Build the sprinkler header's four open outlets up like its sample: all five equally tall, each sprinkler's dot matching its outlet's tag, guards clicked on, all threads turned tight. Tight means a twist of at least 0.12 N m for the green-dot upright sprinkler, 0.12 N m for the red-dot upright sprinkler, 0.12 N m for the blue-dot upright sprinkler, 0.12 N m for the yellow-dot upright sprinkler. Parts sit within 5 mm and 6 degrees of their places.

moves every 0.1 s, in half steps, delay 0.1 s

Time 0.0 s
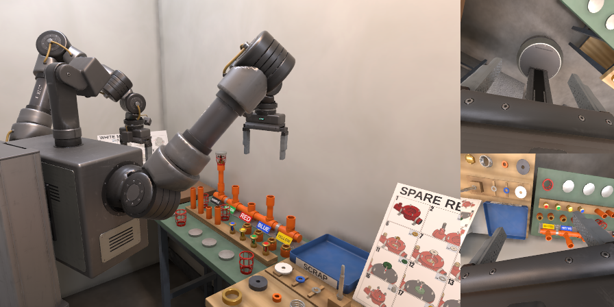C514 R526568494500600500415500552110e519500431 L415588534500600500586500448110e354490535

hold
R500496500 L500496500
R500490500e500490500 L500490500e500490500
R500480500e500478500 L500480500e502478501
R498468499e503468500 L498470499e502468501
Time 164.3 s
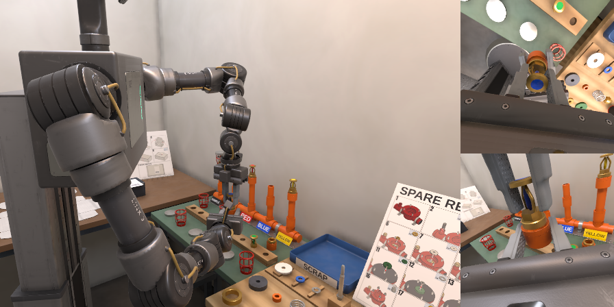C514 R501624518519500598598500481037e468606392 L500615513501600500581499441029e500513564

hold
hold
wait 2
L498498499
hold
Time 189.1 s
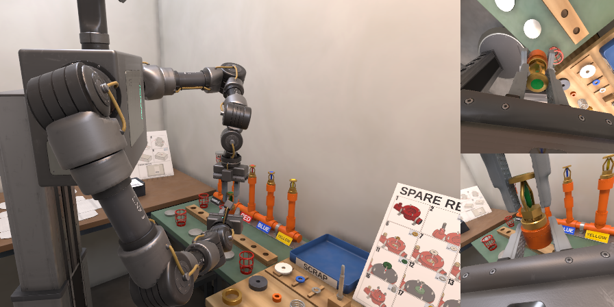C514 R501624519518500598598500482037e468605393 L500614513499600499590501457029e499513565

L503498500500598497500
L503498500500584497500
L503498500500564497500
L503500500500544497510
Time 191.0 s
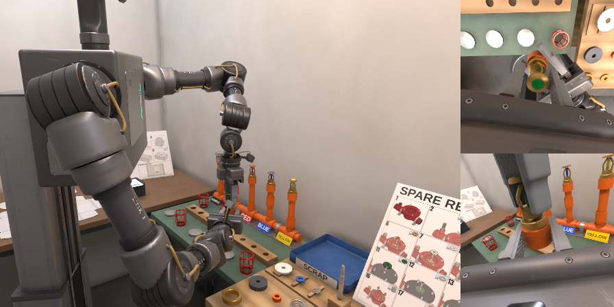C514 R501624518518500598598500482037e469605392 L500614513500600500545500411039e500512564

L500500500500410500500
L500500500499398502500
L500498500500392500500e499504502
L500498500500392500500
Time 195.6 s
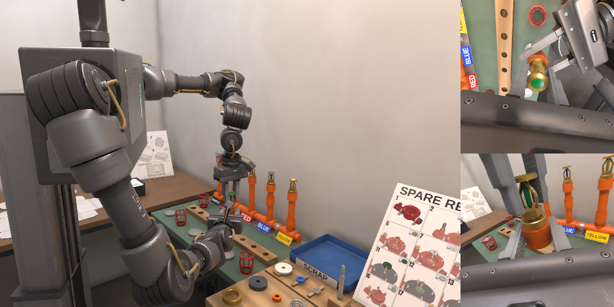C514 R501624518518499598598500482037e469604393 L500614513500600499413499450029e498519568

L500500500501612498500
L501500498501612498500
Re503496500 L501498498501610498500e505490494
L498500499501610498500
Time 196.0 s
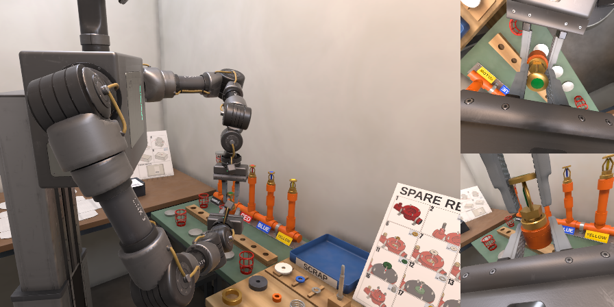C514 R501624518518499598598500482037e469606392 L500614513499600500405500530029e498518567

L498500499501610498500
Re500498500 L498502499500608500500e501494498
L500502500500610500500
L500500500500612500500
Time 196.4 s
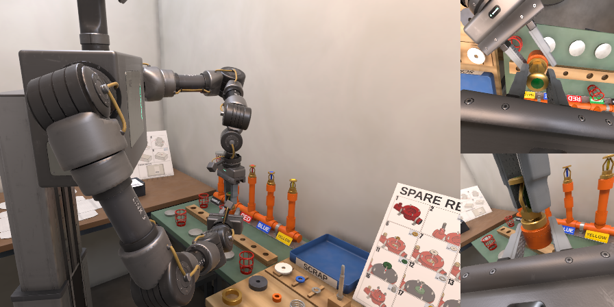C514 R501624518518499598598500482037e469605392 L500615513499600500457500590029e499517566

L497500500498610499500e501494498
L497500500498610499500
L500500500501610498500
L500500500501610498500
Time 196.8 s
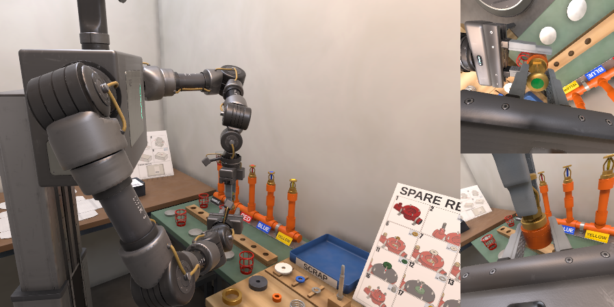C514 R501624519517500598598499483037e469605392 L500615513500600500537500593029e499515566

L500500500500610500500e501492498
L499500502500608500500
L499500502500610500500
L499500502500612500500e501492498
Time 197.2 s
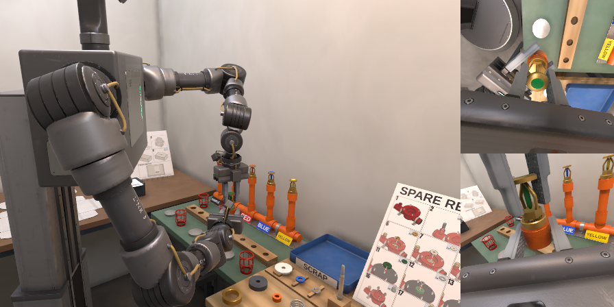C514 R501624519518500598598499482037e469605392 L500615513499600500593501536029e499514565

L500500500501610498500
L500500500500608497500
L500502500498608499500e501494496
L500500500500608500500
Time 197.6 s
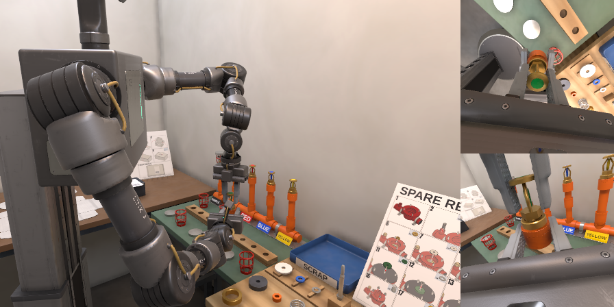C514 R501624519518500598598499482037e469605392 L500615513500600500590500456029e500513565

R498498499 L500500500501598498500
L500500500500584497500
L500500500498562499500
L500500500500544500510
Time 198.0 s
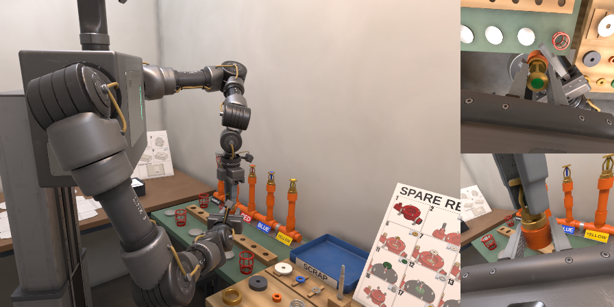C514 R501624518518500598598500482037e469605392 L500615513500600500542500409029e500512564

L500500500500524500500
hold
hold
hold
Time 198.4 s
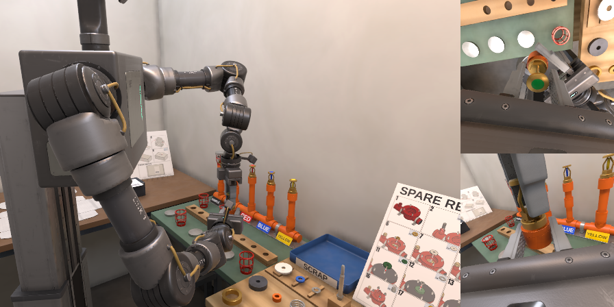C514 R501624518518500598598500482037e469605392 L500615513500600500527500404039e500512564

hold
L500500500500484500500
L501500498500466500500
L500498497500444500500e501498498
L498498499500426500500
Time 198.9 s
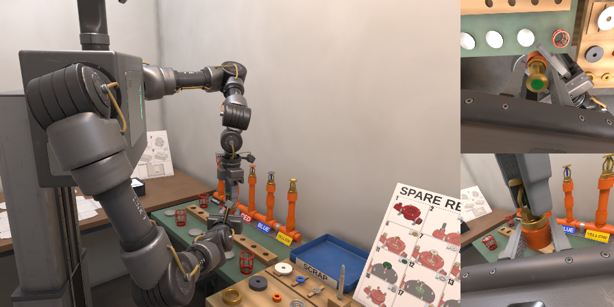C514 R501624518518500598598500482037e469605392 L500615513500600500544500410039e500512564

L500500500500410500500
L499502502500398500500
L500500500500392500500e499504502
L500498500500390500500
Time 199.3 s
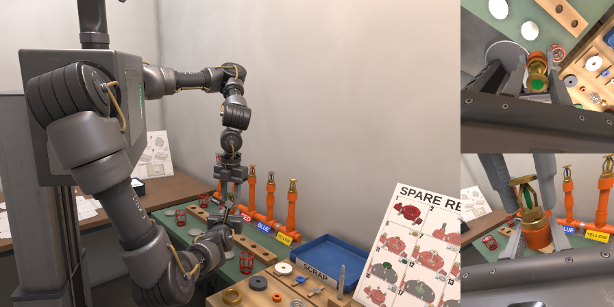C514 R501624518518500598598500482037e469605392 L500615513500600500592500460039e500513565

L500498500500390500500
L498500499500390500500e499504502
L500500500500390500500
L500500500500390500500
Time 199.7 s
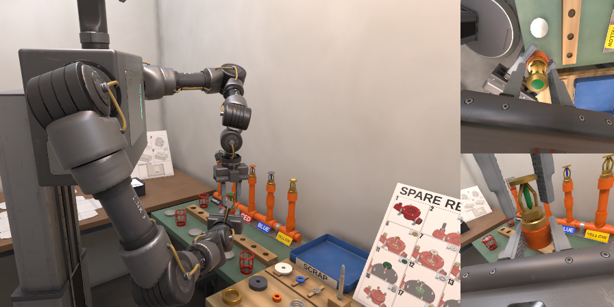C514 R501624518518499598598500482037e469605392 L500615513500600500592500540039e499514565

L500500500500390500500
L500500500500390500500e500504500
L500500500500390500500
L498500499500390500500
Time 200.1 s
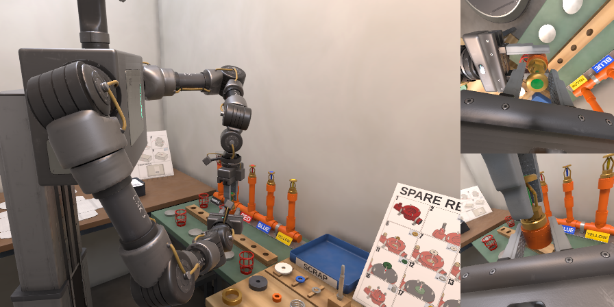C514 R501624519518500598598500482037e469605392 L500615513500600500533500594039e499516566

L498500499500390500500e502504501
L500500500500390500500
L500498500500390500500
L498500499500392500500
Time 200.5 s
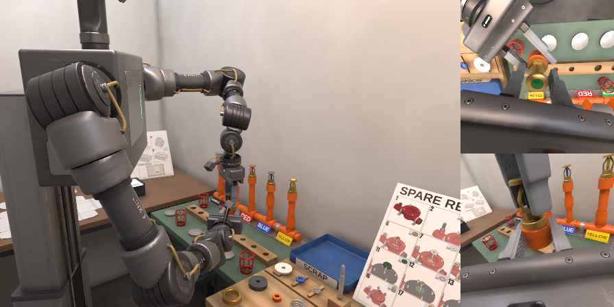C514 R501624518518500598598500482037e469605392 L500615513500600500453500588039e499517566

L500500500500390500500e500504500
L500500500500390500500
L500498500500390500500
L500498500500390500500e499502504
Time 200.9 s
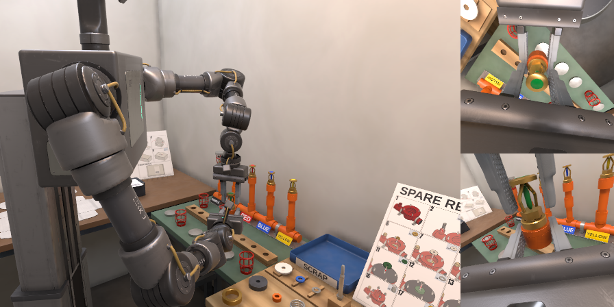C514 R501624518518500598598500482037e469605392 L500615513500600500403500525039e498518567

L500500500500392500500
L498500499500390500500
L498500499499390502500e499502502
L500500500499392502500
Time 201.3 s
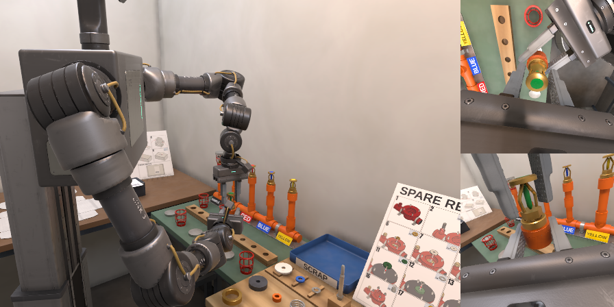C514 R501624518518500598598500482037e469605392 L500615513500600500415500447039e498520567

L500500500500402500500
L500500500500416500500
L500500500500436500500
L500500500500454500500
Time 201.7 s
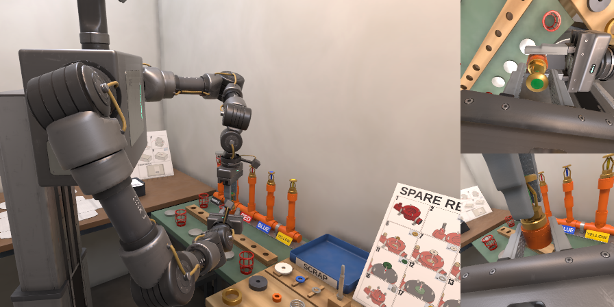C514 R501624518518500598598500482037e469605392 L500615513500600500468500405039e498520568

L500500500500476500500
hold
hold
L498500499500500500462
hold
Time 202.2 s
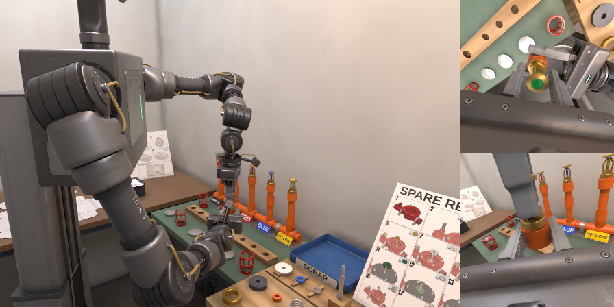C514 R501624518518500598598500482037e469605392 L500615513500600500483500401039e498521568

hold
hold
L500500500500504500500
L500500500500516500500
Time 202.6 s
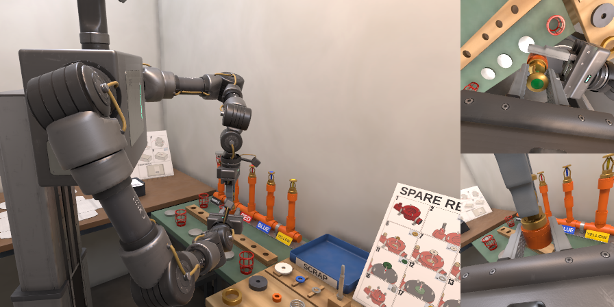C514 R501624518518500598598500482037e469605392 L500615513500600500483500401029e498521568

L500500500500532500500
L500500500500554500500e501494498
L500500500500572500500
L500498500501588498500
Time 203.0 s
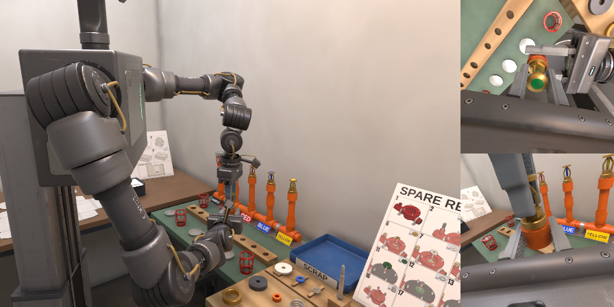C514 R501624518518500598598500482037e469605392 L500615513500600500460499408029e498521568

L500500500501600498500e504490495
L500500500500606500500
L500500500500608500500
L500500500501606498500
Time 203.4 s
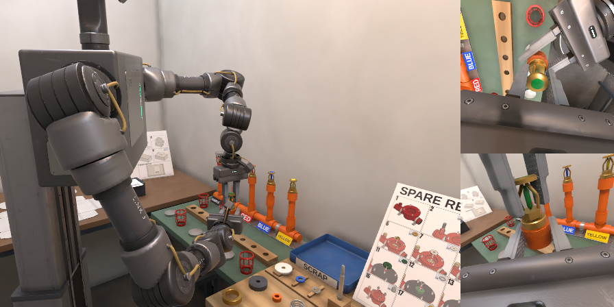C514 R501624518518499598598500482037e469605392 L500615513500600499409499458029e498519567

L500500500501608498500e504490495
L500500500501608498500
L500500500501608498500
L500500500501606498500
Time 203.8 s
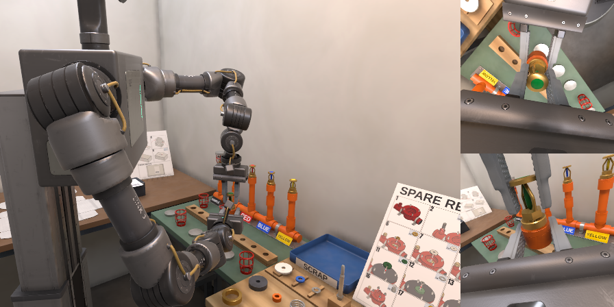C514 R501624518518499598598500482037e469605392 L500615513499600500407499536029e498518567

Re498500499 L500500500500608497500e504492495
L501500498500608497500
L501500498500608500500
L498500499500608500500
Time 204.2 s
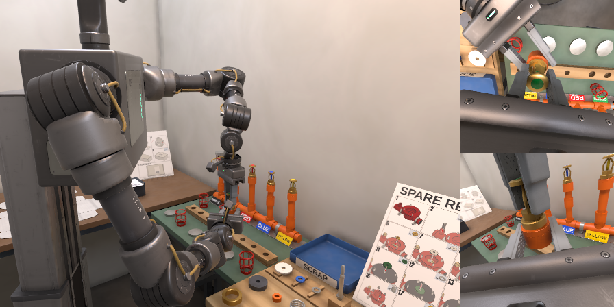C514 R501624518518500598598499482037e469605392 L500615513500600500460500592029e499517566

L500500500498608499500e501492498
L500500500498608499500
L500498500500606500500
L500498500501608498500
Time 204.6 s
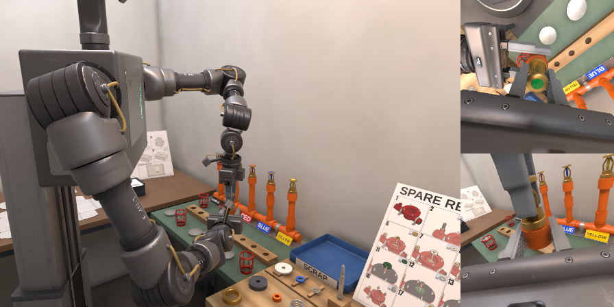C514 R501624518518500598598500482037e469605392 L500615513499600500539500592029e499515565

L500500500498608499500e500492500
L500500500498608499500
L500500500500606500500
L500500500501608498500
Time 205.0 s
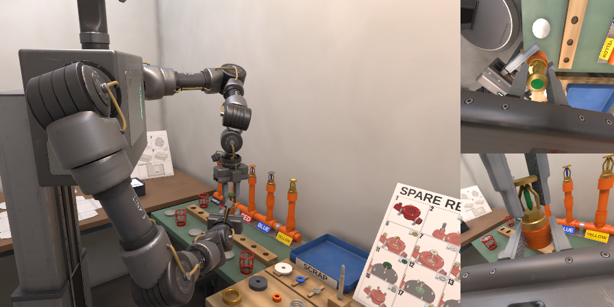C514 R501624518518500598598500482037e469605392 L500615513500600500593501536029e499514565

L500500500501604498500e502490497
L500500500500596500500
L498498499500584500500
L498498499500568500500
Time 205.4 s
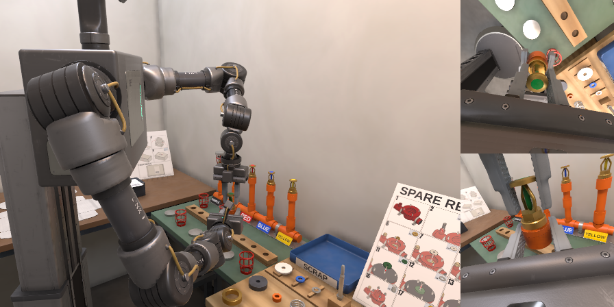C514 R502624518520500598598500480038e468605392 L500615513500600500593500464029e500513564

L500500500500548500500
L500500500500530500500
hold
hold
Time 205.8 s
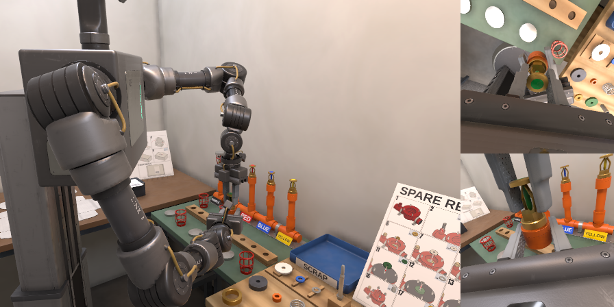C514 R501624518520500598598500480037e468606392 L500615513500600500575500433029e500513564

hold
R497500500500496500529
hold
hold
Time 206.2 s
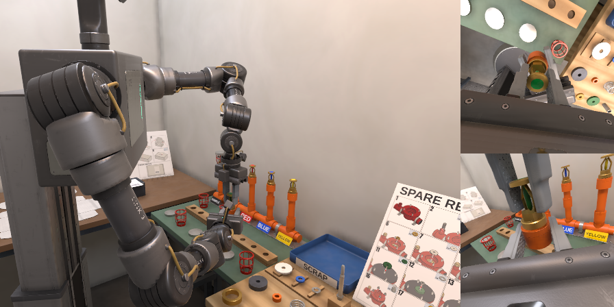C514 R501624518519500598598500481039e468605392 L500615513500600500574500433029e500513564

hold
R501500498
hold
R499500492 L498492499
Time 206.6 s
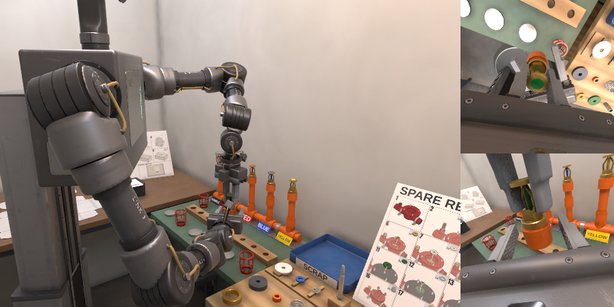C514 R501624518518500598598500482066e469605392 L500615513500600500573500432029e500513564

R496500479 L498482499
R492498461 L501464506500496500500
R489498442 L503442512500488500500
R486500425 L508436533500480500500e471442536
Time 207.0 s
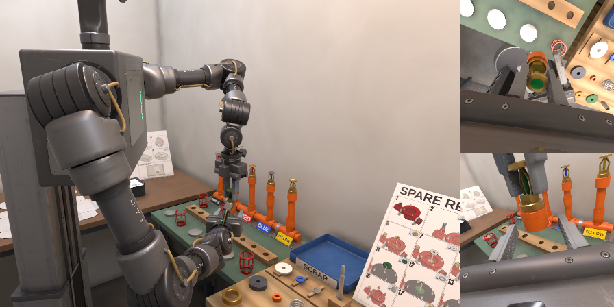C514 R500624512517500598598500483066e468605388 L501610514500600500575500433029e499510565

R485502414 L514446565500474500500e452450557
R485500406 L520464590500472500500
R482500407 L522482601500472500500
R482500407 L525494606500470500500
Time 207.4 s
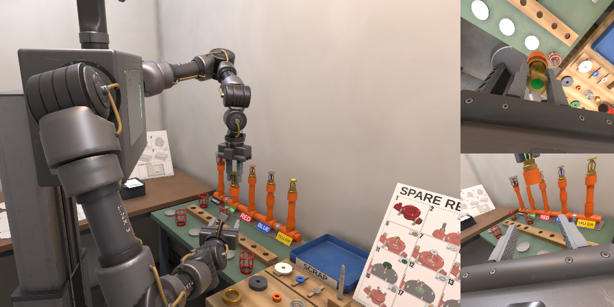C514 R497624493518500598598500482066e465604370 L504600528500600500586500449029e490500577

R484500405 L524500605500470500500
R484500408 L521502606501470498500
R486500419 L518502606503470500500e444502545
R490500437 L512502607502470501500e446500539
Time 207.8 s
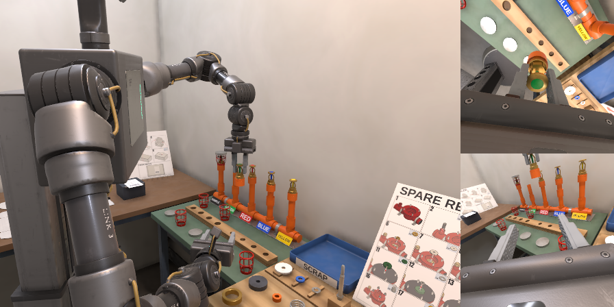C514 R493624473517500598598500483066e460600351 L509600551500600499595500469029e475501591

R492500454 L511504608500470500500e449506534
R495500474 L508504609501470498500
R498500489 L504504608501470498500
L500504607500472500500
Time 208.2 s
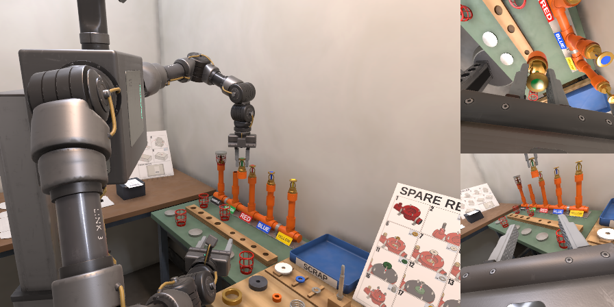C514 R492624465517500598598500483066e458596342 L511601575500600499600500492029e464502599

L497504608502472501500e464522521
L491502606503470500500
L485502606501470498500
L483504602500472500500
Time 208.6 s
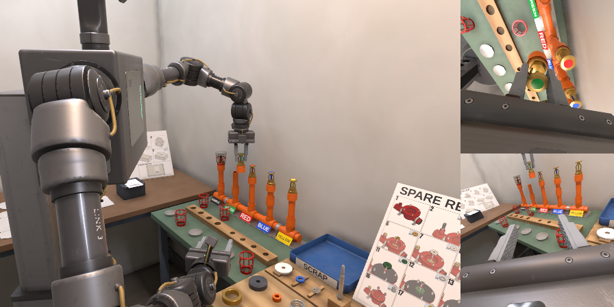C514 R492624464517500598598500483066e458596342 L510601598500600500599500514029e455506604

L479506602502472501500
L481508588503474500500
L484512571501478498500
L491514548500484500500
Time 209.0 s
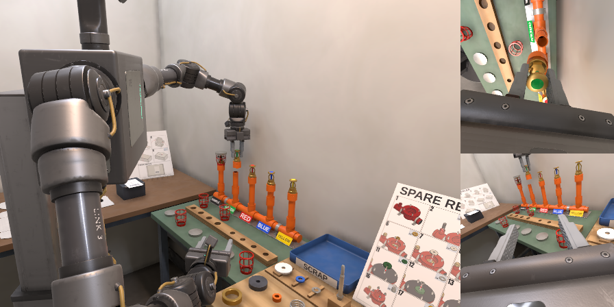C514 R492624465517500598598500483066e458596342 L506603619500600500594500533029e451509606

L495514526502492501500
L497510510503496500500
hold
hold
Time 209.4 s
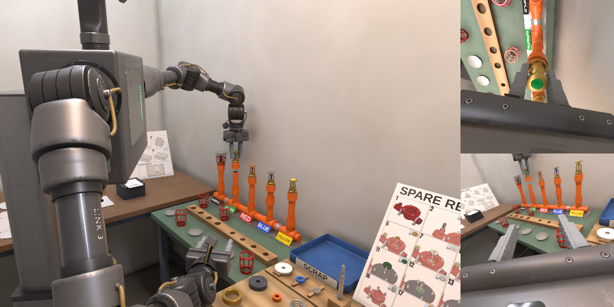C514 R492624465517500598598500483066e458596342 L505606625500600500592500539029e452511606

hold
hold
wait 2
L502498497
hold
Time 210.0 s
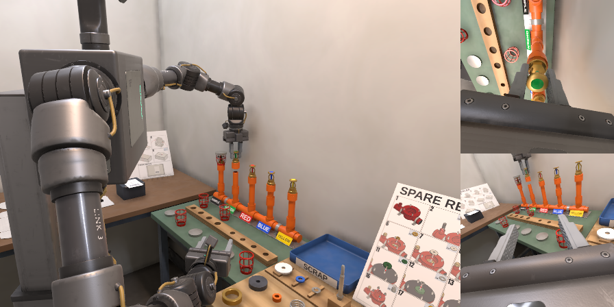C514 R492624465517500598598500483066e458596342 L505606624500600500592500539029e451511606

hold
L500500500
hold
hold
